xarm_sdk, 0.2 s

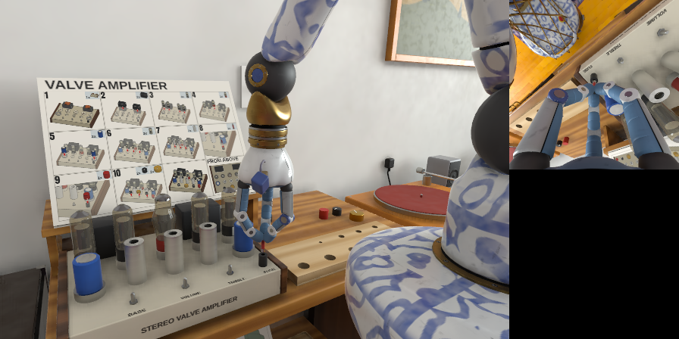R 335 197 916, 2 1 -100, 92 39 2, 1, tips 0 -8 145, 8 4 145, -8 4 146. Base. Camera -84 456 1151, 84 -48 -25, -49 -87 1
arm.set_servo_cartesian([335.2, 197.5, 915.5, 178.7, -0.3, 112.9])
arm.set_gripper_position(6)
arm.move_thumb(0.0, -7.9, 145.5)
arm.move_index(8.1, 4.2, 145.3)
arm.move_middle(-7.6, 3.9, 146.4)
base.move(0.0, 0.0, 0.0)

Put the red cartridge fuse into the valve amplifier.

arm.set_servo_cartesian([335.9, 196.4, 912.1, 178.2, 1.7, 113.0])
arm.set_gripper_position(0)
arm.move_thumb(0.0, 0.2, 141.4)
arm.move_index(-4.3, -3.4, 137.5)
arm.move_middle(6.2, -3.0, 138.3)
base.move(0.1, 0.1, 0.0)
